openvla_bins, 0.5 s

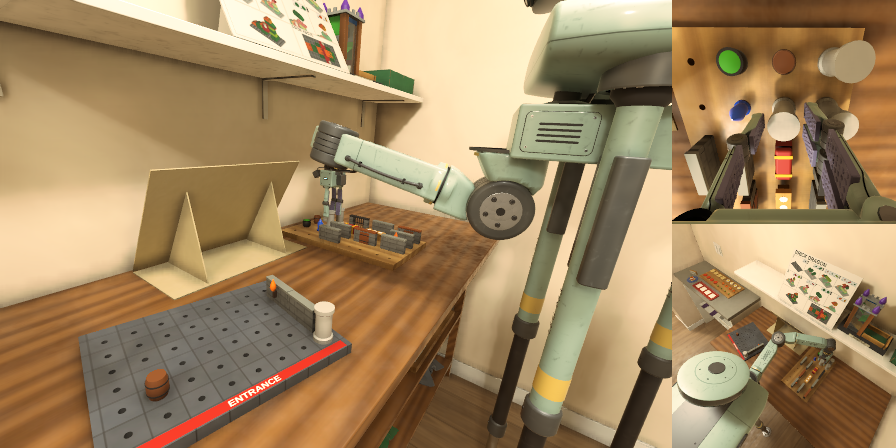R -18 -48 1126, -6 96 28, 58 -20 79, 44. Base. Camera 355, 6 -96 -28

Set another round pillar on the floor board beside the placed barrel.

128 136 130 128 128 128 94 128 128 128
